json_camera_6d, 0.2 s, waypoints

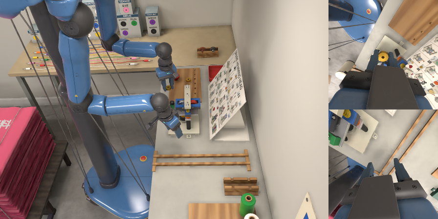R 47 96 1368, 29 56 78, 63 50 -60, 60. L 20 -116 1553, 9 71 70, 93 -30 18, 29. Base. Camera 1175, -9 -71 -69
{"right": {"position": [0.047, 0.096, 1.368], "rotation": [0.718, -0.663, 0.212, 0.633, 0.496, -0.595], "gripper": 0.060}, "left": {"position": [0.020, -0.116, 1.553], "rotation": [-0.342, -0.636, 0.691, 0.935, -0.304, 0.183], "gripper": 0.029}, "base": [0.000, 0.000, 0.000]}

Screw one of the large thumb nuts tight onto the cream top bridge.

{"right": {"position": [0.047, 0.096, 1.368], "rotation": [0.718, -0.663, 0.212, 0.633, 0.496, -0.594], "gripper": 0.060}, "left": {"position": [0.037, -0.103, 1.506], "rotation": [-0.317, -0.636, 0.703, 0.944, -0.285, 0.167], "gripper": 0.017}, "base": [0.000, 0.000, 0.000]}
